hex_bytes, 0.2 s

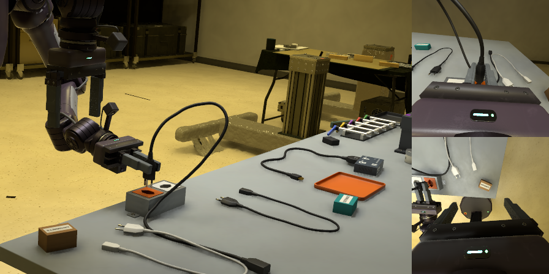R -213 267 1130, 0 100 0, -44 0 -90, 110. L -83 414 1329, 81 12 -57, -58 0 -82, 19. Camera 1318, 2 25 97, 100 -9 0

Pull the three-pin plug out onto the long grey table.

80080080080080080000080B7FB801800800800FFF
